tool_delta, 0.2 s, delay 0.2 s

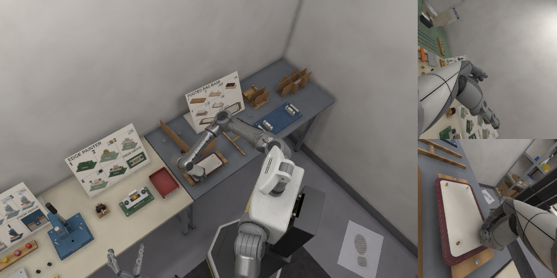R 6 1689 818, 0 100 0, 99 0 -13, 17, tips 16 32 134, 26 65 135, 7 65 136, -11 44 71. L -272 1248 279, -19 -17 97, 98 -2 19, 104, tips 9 10 133, 25 -112 135, 7 -113 135, -11 -113 131. Base. Camera 1735, 4 84 54, 100 -4 0

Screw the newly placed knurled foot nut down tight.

R500500501500500532484t501508498i499496499m499495498r500500495 L500500500500500500500 B500500500
